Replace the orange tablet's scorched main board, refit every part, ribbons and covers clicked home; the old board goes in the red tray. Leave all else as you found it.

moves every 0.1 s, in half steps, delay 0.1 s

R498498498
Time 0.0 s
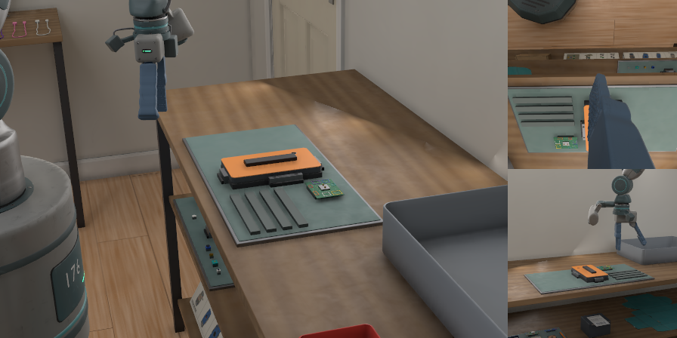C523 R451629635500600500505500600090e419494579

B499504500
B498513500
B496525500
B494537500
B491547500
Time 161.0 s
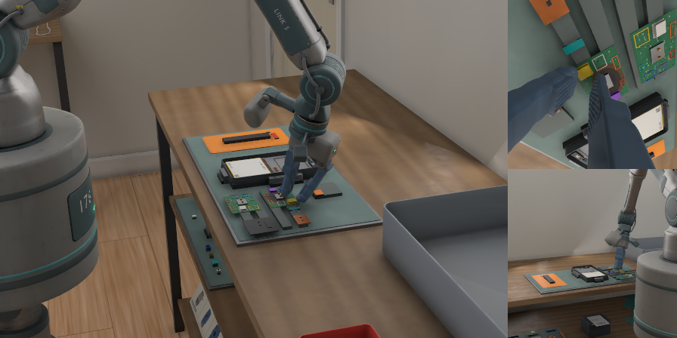C523 R512668620476595521416469544019e473529603

R500510498
R498506500
R498504500
hold
R498504500500500500496
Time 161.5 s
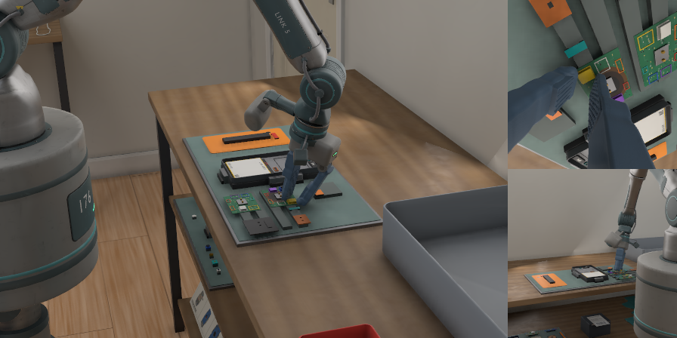C523 R512670620476595520416469544019e474530603

hold
hold
hold
R496504500
hold
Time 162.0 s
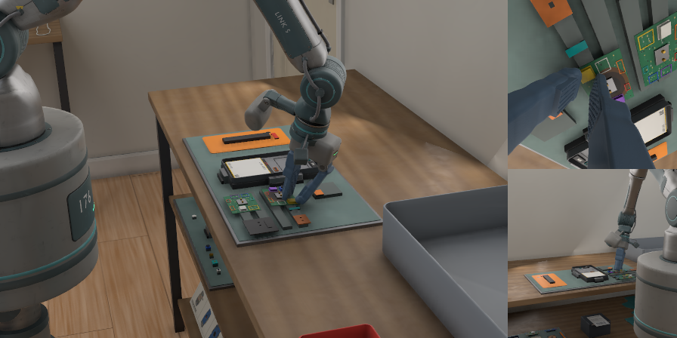C523 R512670620476595520416469544015e474530603

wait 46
R496502500
R498498500
hold
R498496500
hold
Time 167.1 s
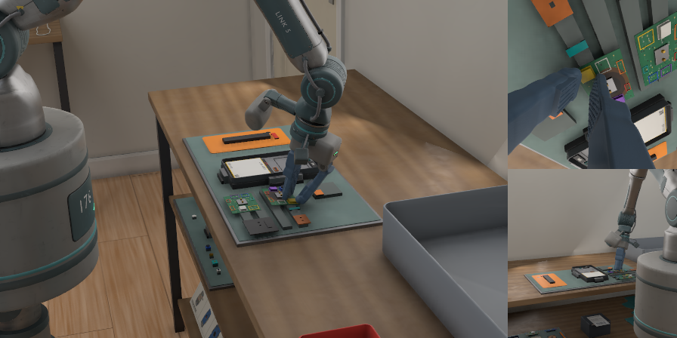C523 R512670620476595520416469544015e474530603

R496496500
R496496500
R496494501
R496492501
R496492500500500500506
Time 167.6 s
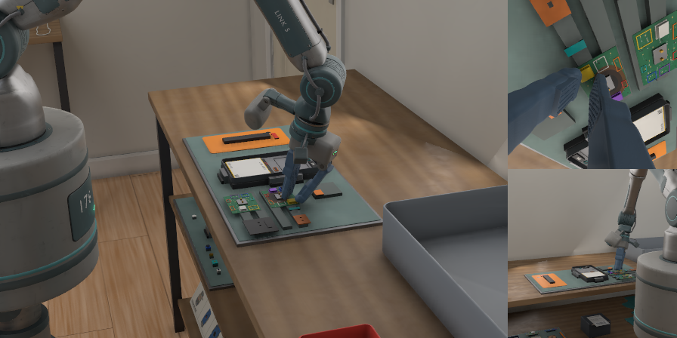C523 R512669620476595520416469544015e473529603

hold
hold
hold
hold
hold
R496496500500494500500
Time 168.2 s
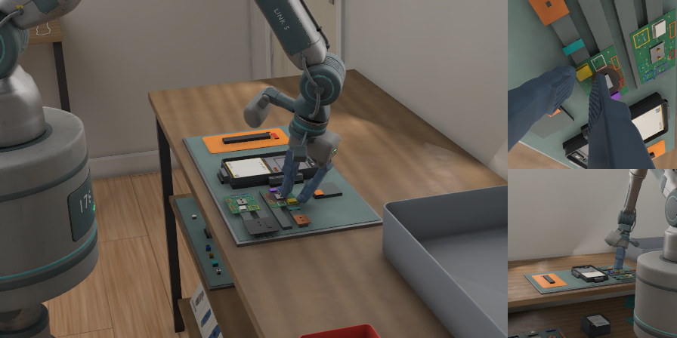C523 R511668620476595520416469544021e473529603

R492494501498484500500
R486494502496472500500
R482496502496460500500
R476496501496450500500
R474496501494444499500
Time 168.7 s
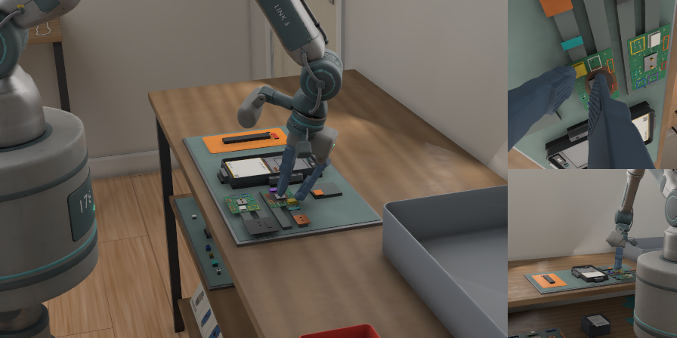C523 R510668620473595515410470531021e472528606

R473498503494444499500
R478498501494450499500
R482500500496460500500
R486502500496470500500
R492504499498484500500
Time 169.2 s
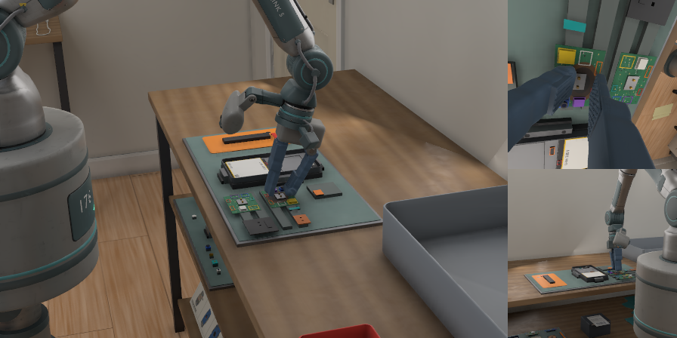C523 R504668621471596496405471486021e470527614

R496504500
R496502498
R494498497
R490498497
R490498497
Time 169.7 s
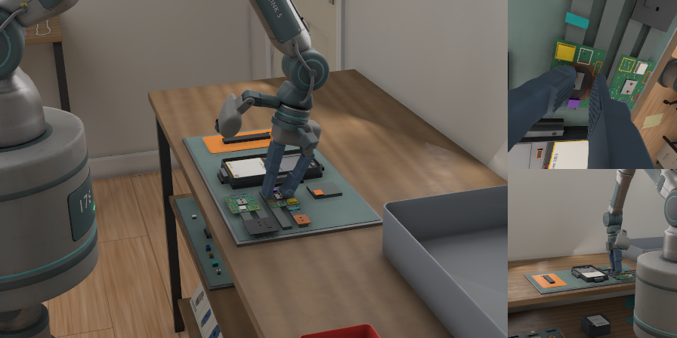C523 R502669621472596492407471476021e470527615

R488498497
R488498497
R490498497
R492498497
R494496497
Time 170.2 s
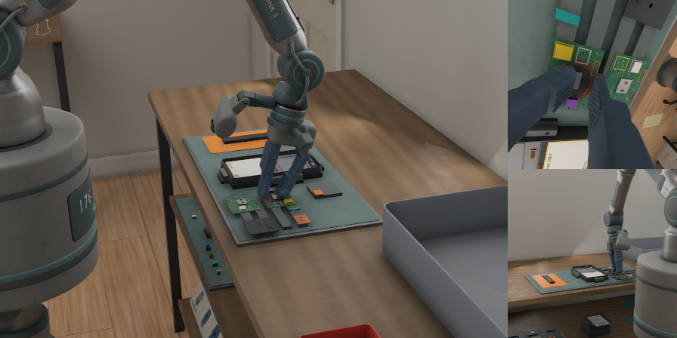C523 R500669620472596492407471476021e469526615

R498494498500502500500
R504492499502514500500
R512492498504528500500
R519494496508544503500
R523496497510556503500
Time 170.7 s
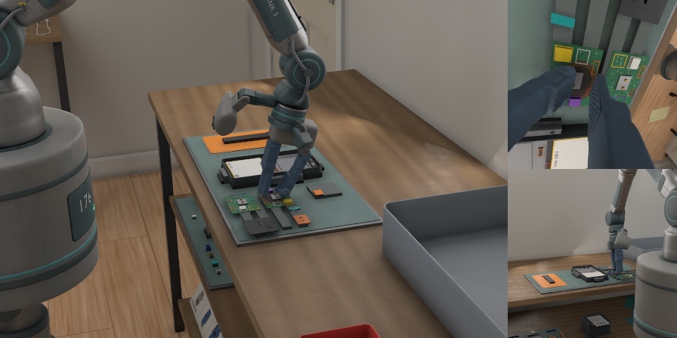C523 R501668620471596496405471486021e470525613

R525498497510560501500
R523498497510560499500
R519498496508550499500
R515498496506538499500
R510500499506526499500
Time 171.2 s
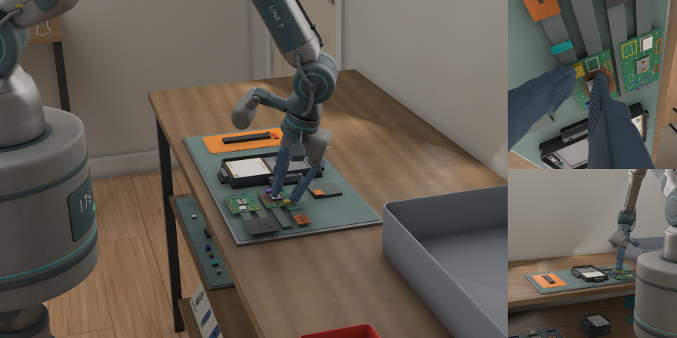C523 R507668619473595518410469530021e472527603

R504500499504514499500
R500500500500506498500
hold
R498498500
hold
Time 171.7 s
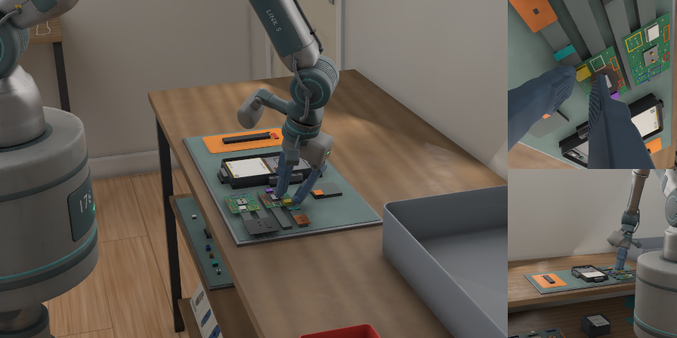C523 R509668619478594525416469544021e472527601

hold
R500500500502500500500
R502504500
R502504500500502500500
hold
R496498500
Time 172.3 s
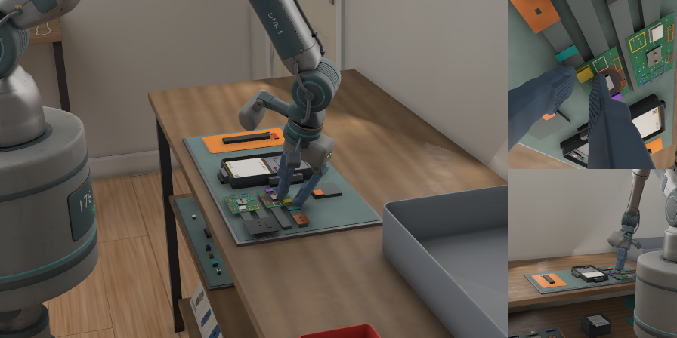C523 R510669619478594525416468544021e473528601

R494498499
R496498501500502500500
R496498501500504500500
R496498500500506500500
R496498498500506500500
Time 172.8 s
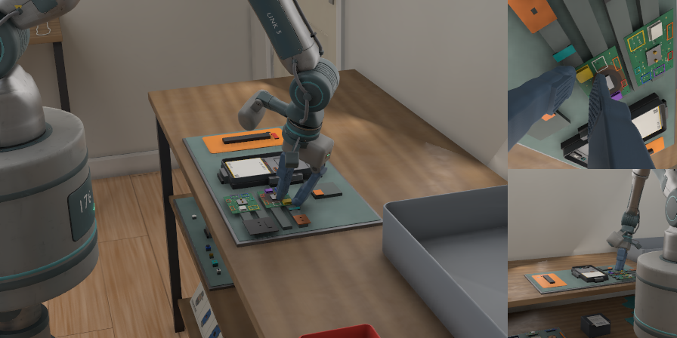C523 R509669620478594526417468546021e473528601

R496498500
hold
hold
hold
R498498500500496500500
R498498500500492500500
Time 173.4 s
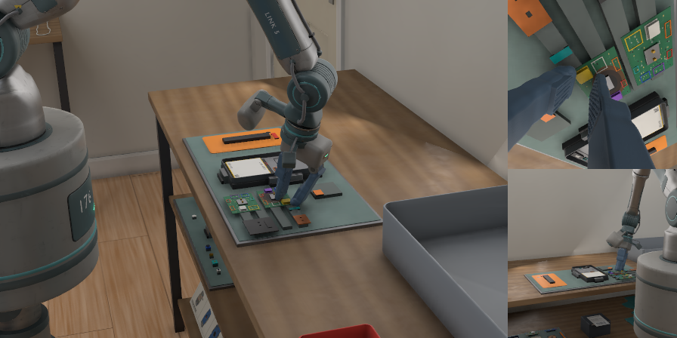C523 R509669620479594526418468548021e472527600

R498500502
R498502502
R500506500
R500508500
R500510500
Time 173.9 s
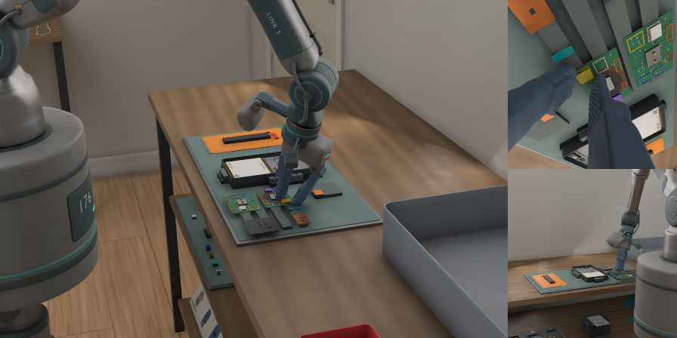C523 R509670620478594525417468545020e473528601

R500512500
hold
R500512500
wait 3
R500510500502500500497
hold
hold
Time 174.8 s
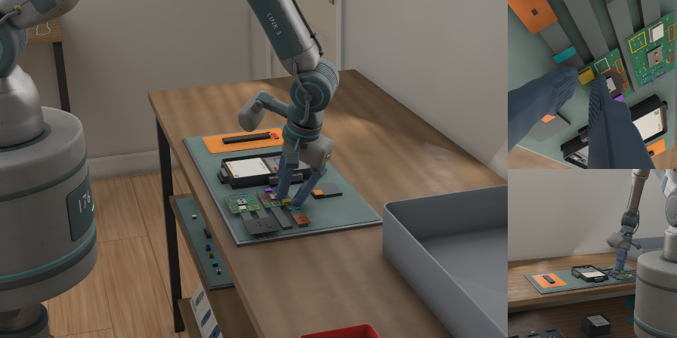C523 R509670619478594525417469545019e473529601

R500510500502500500496
R500510500502500498509
R500510500500500498490
hold
R500510500500500500509
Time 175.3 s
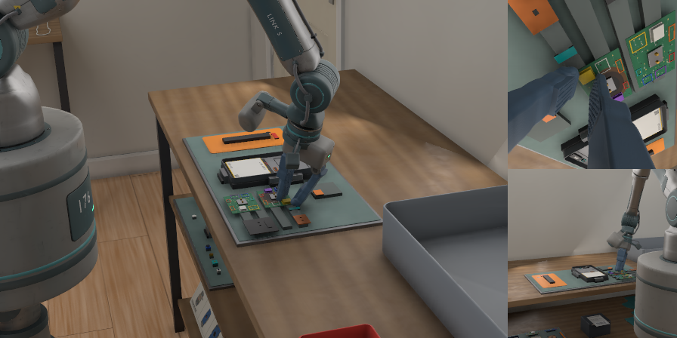C523 R509670619478594525417468545018e473529601

R500510500502500498490
hold
R498510500500500498510
hold
hold
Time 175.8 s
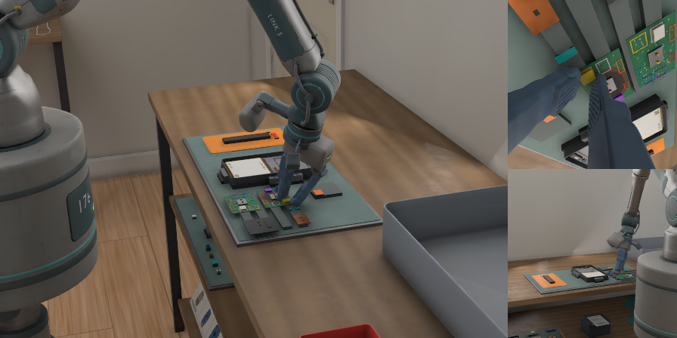C523 R509670619478594525417468545016e473529601

hold
R502512500500500498497
R502514498502500500495
hold
hold
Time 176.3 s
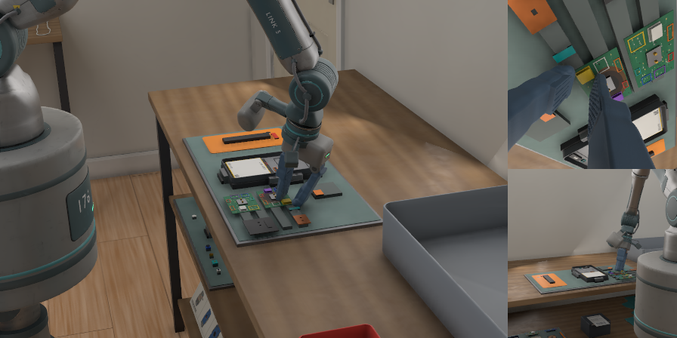C523 R509670619478595524416469545021e473528601

hold
hold
hold
R498498500500500500500
hold
hold
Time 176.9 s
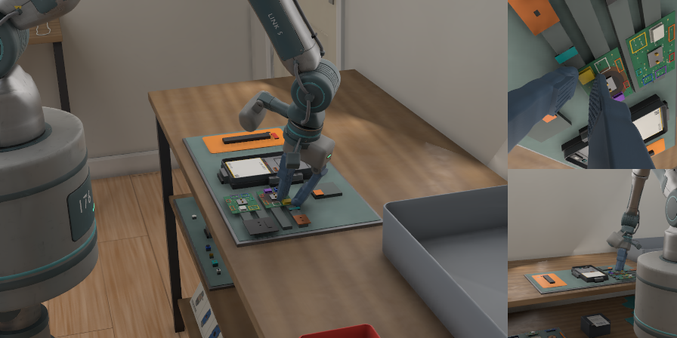C523 R510670619478594525417468545018e473528601

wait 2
R498502500
R498504500502500500500
R498502500502500500497
R498498500502500500496
R498496500500500500509
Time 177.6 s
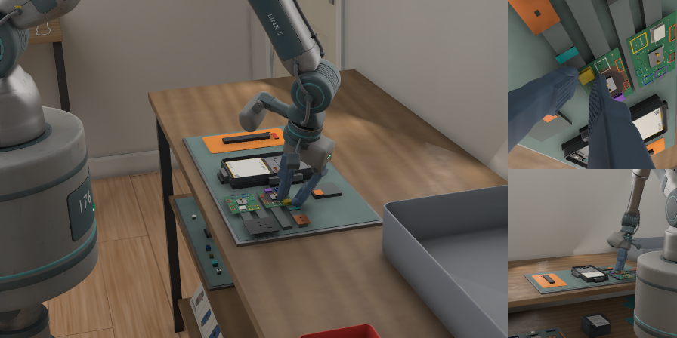C523 R510670619478594525417468545018e473528600

R498494500
R498492500
R498492500
R498494500
hold
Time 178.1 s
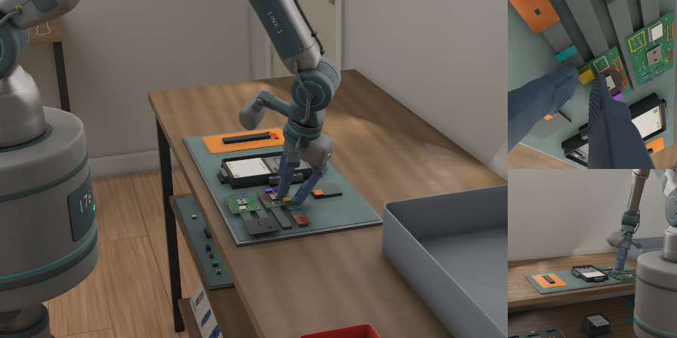C523 R510669619478594525417468545018e473528600

hold
R494494497
R486490496
R471492492
R457494487500498500500
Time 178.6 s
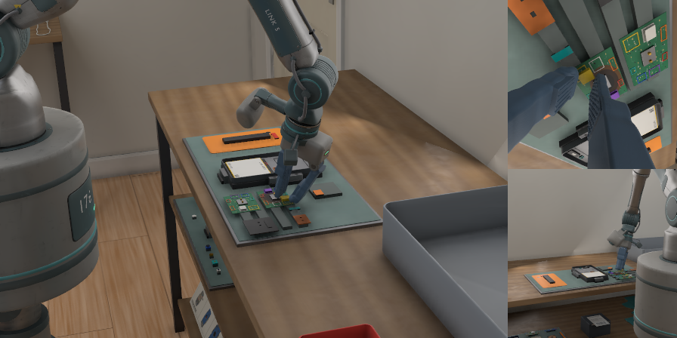C523 R508668619478594525417468545018e472526600

R448496483
R444498483500498500500
R451502486500498500500
R463504489
R481506494
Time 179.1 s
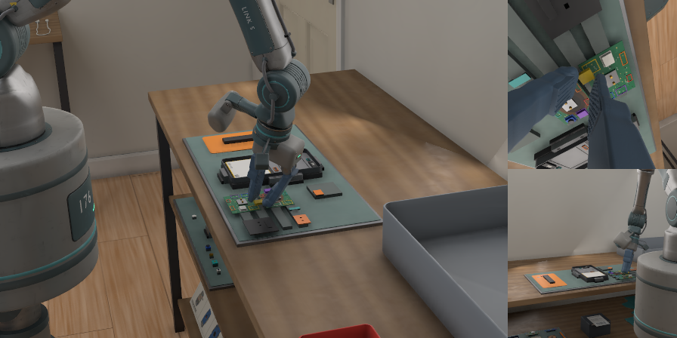C523 R495668615478594525416468544018e468521598

R492506497
R498504500
hold
hold
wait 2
R498498500500498500500
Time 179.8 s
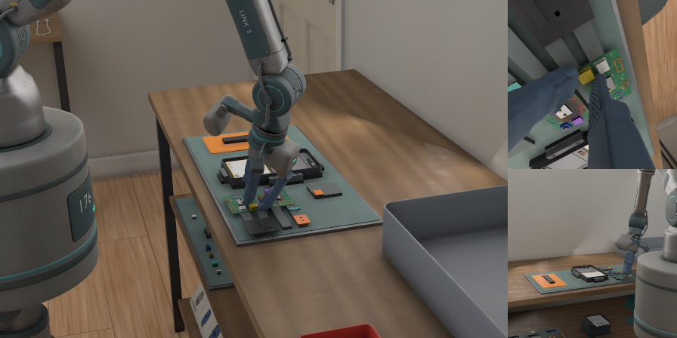C523 R493669615478594525416468543018e469522598

R498500500
hold
R498500500
hold
hold
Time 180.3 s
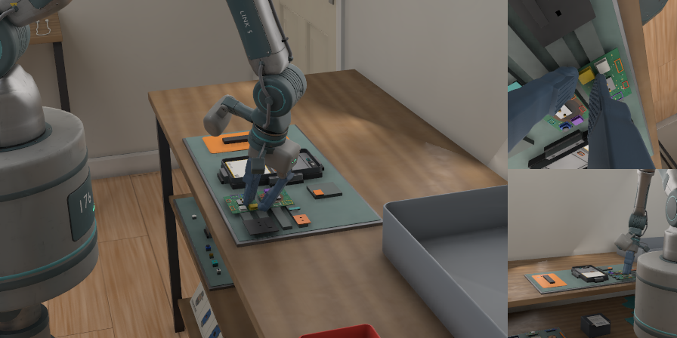C523 R493669615477594525415468543018e469522598

hold
R496498501
hold
hold
hold
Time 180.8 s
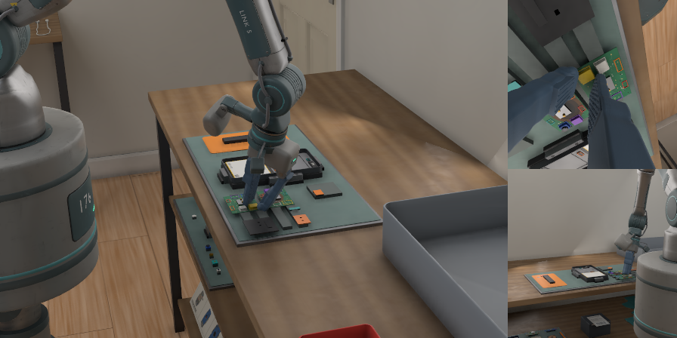C523 R493669615477594525415468543018e469522598

hold
R498500500
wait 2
R498500500498500504500
R498498500495500509500
hold
R500500500
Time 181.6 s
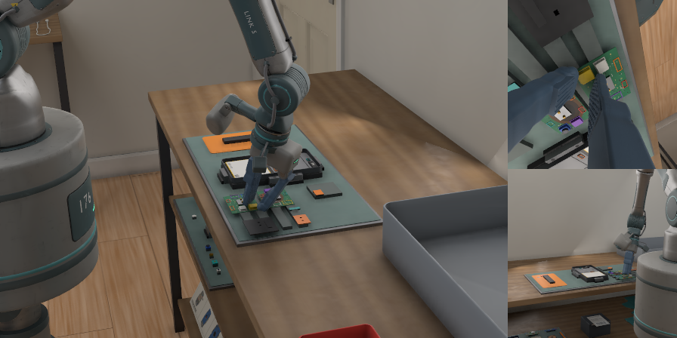C523 R493669615473594523417465544018e470523599

hold
hold
R498498500500500500510
hold
hold
R500498500
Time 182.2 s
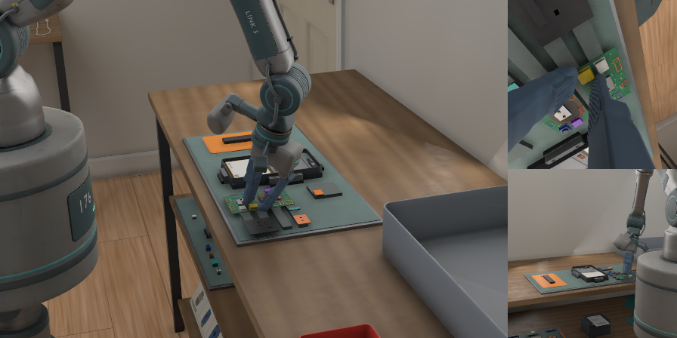C523 R493669615473594523417465544023e470523599

R502500498
R502496500500500500494
R500494500
hold
R496496500
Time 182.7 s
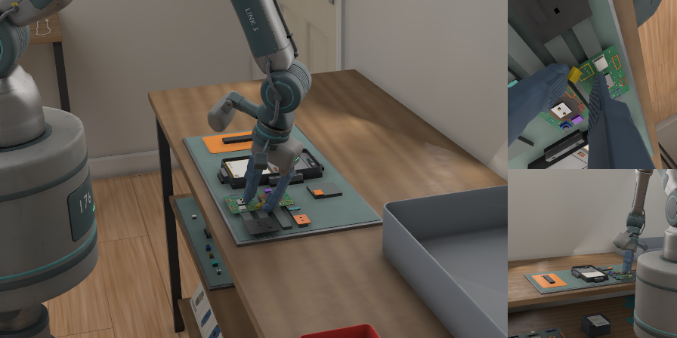C523 R493668615473594522417466544027e469522599

hold
hold
hold
hold
hold
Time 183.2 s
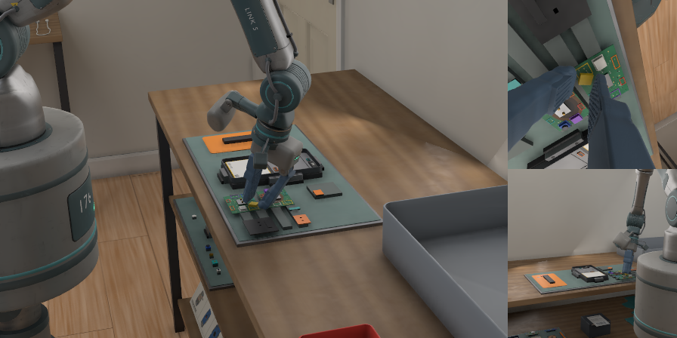C523 R493668615473594522417465544021e469522599

hold
hold
hold
R498492500500506498500
R498488500498514498500
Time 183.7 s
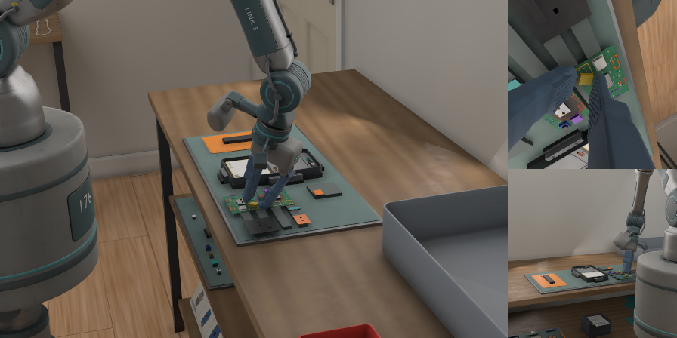C523 R493668615473594522417465544021e469522599

R500490500497526496500
R502496500493538493500
R502498498491550491500
R502498500489556493500
R502496500487560492500
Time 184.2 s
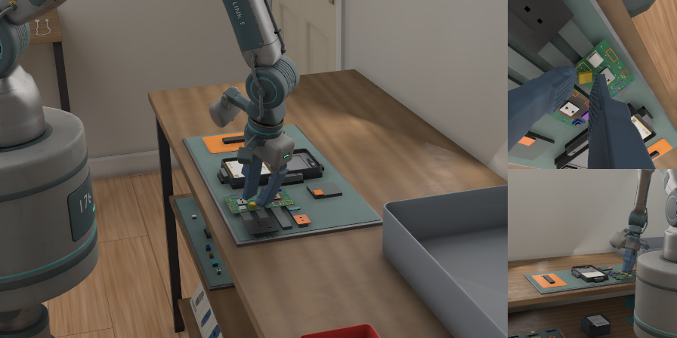C523 R494667615484596524432472568021e466518599

R502498500485560494500
R502498498484560496500
R502498500484560498500
R502496500486560500500
R502496500486558500500
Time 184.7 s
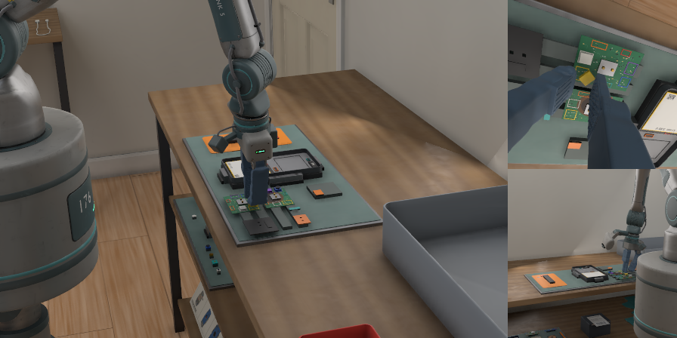C523 R495667615500599514479486597021e462514603

R502498498486556502500
R504498500487556504500
R502498498489548505500
R500500498492538503500
R500504500494526501500
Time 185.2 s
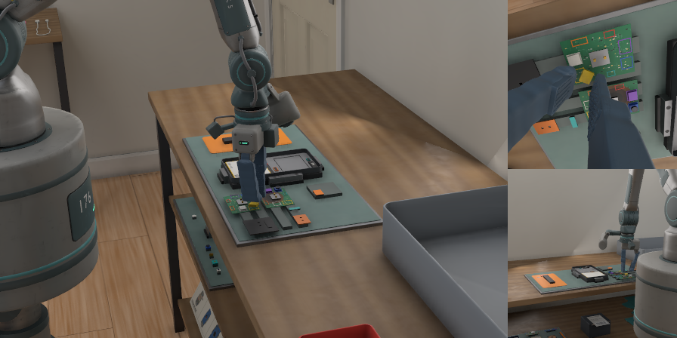C523 R496667615501600501530499595021e461513609

R500506500498514502500
hold
R498500498
hold
hold
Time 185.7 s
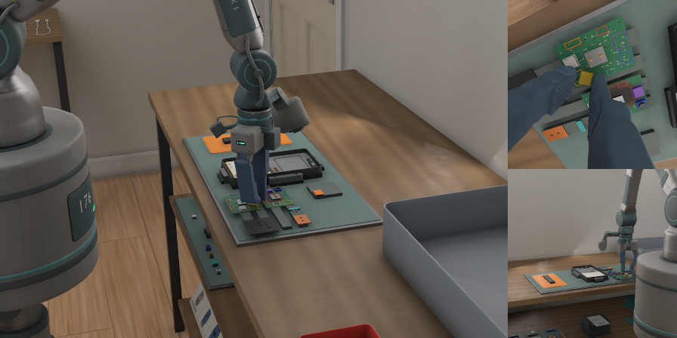C523 R496668615499600499542502591021e462515610

R500502498
R502506496498498500500
R502506496
R500502498
R498500498
R497500496500498498500
